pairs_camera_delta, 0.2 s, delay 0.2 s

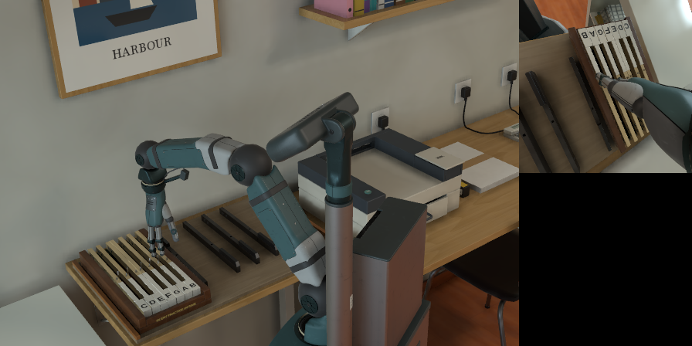R -245 147 2110, 35 45 82, -38 87 -32, 32, tips 69 88 87, 32 131 110, 5 140 115. Base. Camera 1233, -5 -88 -47

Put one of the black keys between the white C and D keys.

position x=-6 y=-9 z=+24 rotation rx=-1.4 ry=-24.1 rz=-12.7 grip=-1 thumb thumb_x=-1 thumb_y=+0 thumb_z=+0 index index_x=+0 index_y=+0 index_z=+0 middle middle_x=+0 middle_y=+0 middle_z=+0 | base forward=+0 left=+0 turn_left=+0.0
